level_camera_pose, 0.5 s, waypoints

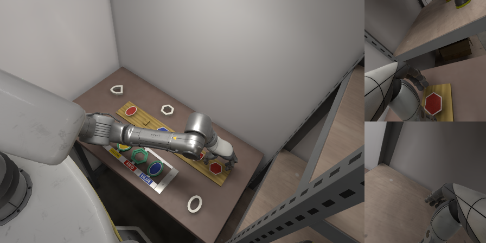R 518 649 135, 0 100 0, 71 0 71, 104, tips 9 -10 133, 25 112 135, 7 113 135, -11 113 131. L 217 810 401, -1 100 0, -99 -1 10, 64, tips 12 -11 134, 26 -91 135, 7 -91 135, -11 -43 71. Camera 869, 8 80 59, 99 -10 0
R629662284500600500571500571104t500500500i500500500m500500500r500500500 L554703350499600500401499510064t500500500i500500500m500500500r500500500

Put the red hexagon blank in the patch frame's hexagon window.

L555707350500600500400500510060t500499500i500501500m500501500
